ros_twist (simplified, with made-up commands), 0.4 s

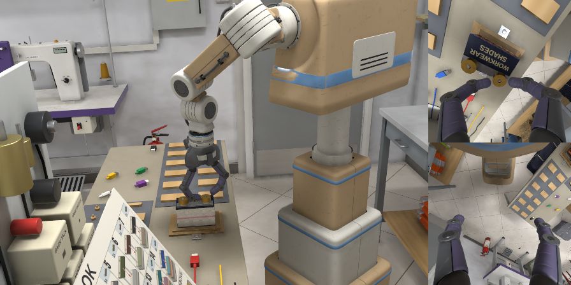R 283 30 527, 0 0 -100, 0 100 0, 126, tips 0 -74 146, 0 74 147. L -15 517 86, 0 0 -100, -9 -100 0, 28, tips 0 23 130, 0 -22 131. Base. Camera -804 1058 623, 75 -55 -38, -61 -79 -6

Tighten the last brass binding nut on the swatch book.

right_twist: {linear: {x: 0.000, y: -0.001, z: 0.000}, angular: {x: 0.00, y: 0.00, z: 0.00}}
right_gripper: {position: 0.126}
right_thumb: {thumb_x: 0.000, thumb_y: 0.000, thumb_z: 0.000}
right_index: {index_x: 0.000, index_y: 0.000, index_z: 0.000}
left_twist: {linear: {x: 0.000, y: 0.002, z: 0.001}, angular: {x: 0.00, y: -0.02, z: -0.09}}
left_gripper: {position: 0.018}
left_thumb: {thumb_x: 0.000, thumb_y: -0.010, thumb_z: -0.002}
left_index: {index_x: 0.000, index_y: 0.012, index_z: -0.004}
cmd_vel: {linear: {x: 0.000, y: 0.000}, angular: {z: 0.000}}
